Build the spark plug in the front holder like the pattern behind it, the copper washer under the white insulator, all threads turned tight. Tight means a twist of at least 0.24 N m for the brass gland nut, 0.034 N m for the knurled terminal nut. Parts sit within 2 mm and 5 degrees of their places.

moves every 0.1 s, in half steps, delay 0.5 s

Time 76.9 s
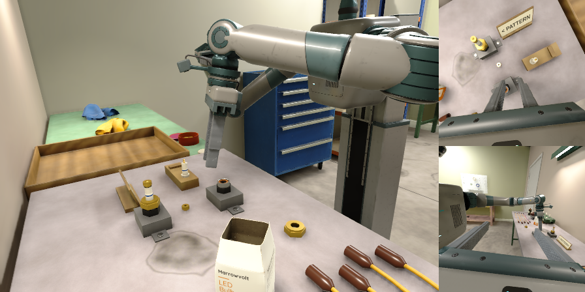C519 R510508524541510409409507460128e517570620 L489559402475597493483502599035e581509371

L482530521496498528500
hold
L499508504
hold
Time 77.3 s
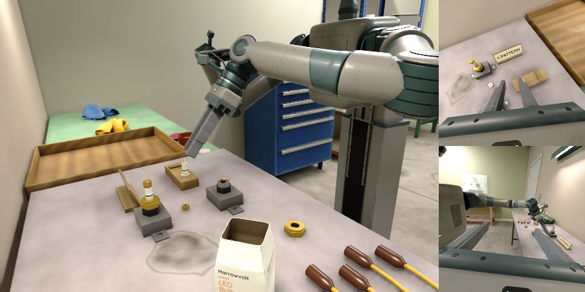C519 R510508524541510409409508460128e517570620 L476557413440578485478502598035e582517371

hold
hold
hold
hold
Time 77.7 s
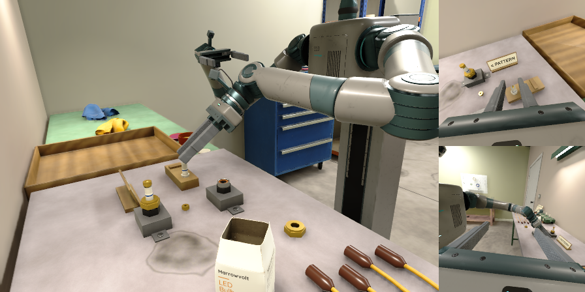C519 R510508524541510409409508460128e517570620 L471562418426565483477500597035e583525372

L503498499
hold
L503498499
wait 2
L502512501e500500500
L502524501
L502534501
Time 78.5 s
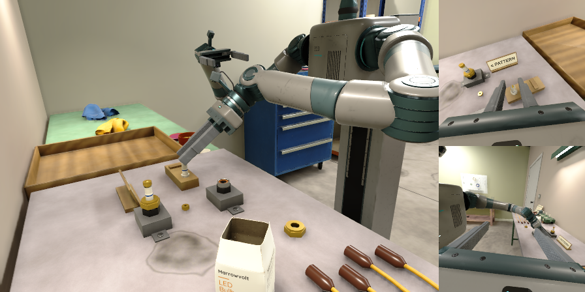C519 R510508524541510409409508460128e517570620 L471563418426564482477500597035e583526372

L504536501
L504530501
L502520501
L502510501
hold
